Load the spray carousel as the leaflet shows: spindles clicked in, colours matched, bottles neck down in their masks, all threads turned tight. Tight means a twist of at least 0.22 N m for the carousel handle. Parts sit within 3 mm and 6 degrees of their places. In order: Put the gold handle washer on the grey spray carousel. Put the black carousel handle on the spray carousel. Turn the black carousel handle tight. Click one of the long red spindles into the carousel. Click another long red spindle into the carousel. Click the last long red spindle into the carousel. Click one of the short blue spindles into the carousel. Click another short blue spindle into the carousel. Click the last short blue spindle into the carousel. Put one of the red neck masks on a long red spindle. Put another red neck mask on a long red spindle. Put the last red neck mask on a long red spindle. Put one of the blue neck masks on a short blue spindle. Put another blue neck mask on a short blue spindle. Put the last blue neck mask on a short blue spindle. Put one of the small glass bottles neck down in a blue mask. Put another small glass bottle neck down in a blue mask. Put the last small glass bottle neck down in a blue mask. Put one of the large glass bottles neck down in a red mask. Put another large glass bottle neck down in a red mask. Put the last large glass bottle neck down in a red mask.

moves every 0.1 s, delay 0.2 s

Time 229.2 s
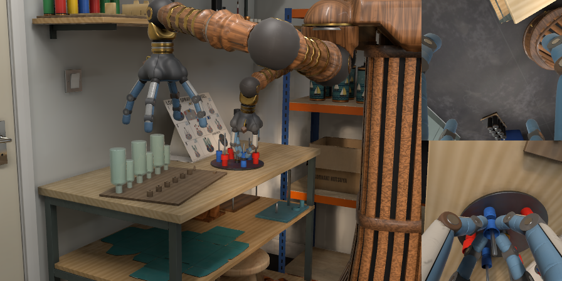C510 R532612815494597523442478578025t500477679i522500679m500522679r477499679e602515875 L467554627500600500527500596195t500610679i610500679m500390679r390500679e533502548

R494464496499497497500t500492500i508500500m500508500r492500500e491473497
R488464493498494496500t500487500i513500500m500513500r487501500e488476497
R481464491497491495500t500483500i517500500m500517500r483501500e480478494
R476467490497488494500t500486500i515500500m500515500r486501500e474481493
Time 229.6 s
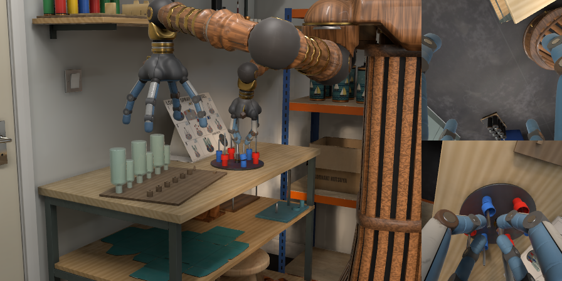C510 R529596814496598522437481576040t500470679i529500679m500529679r470499679e599503874 L467554627500600500527500596195t500610679i610500679m500390679r390500679e533501548

R470474492497486494500e473487494
R466483496497485496500e473494493
R463492501497484498500e476501494
R462498505497483500500i501500500r499500500e481506496
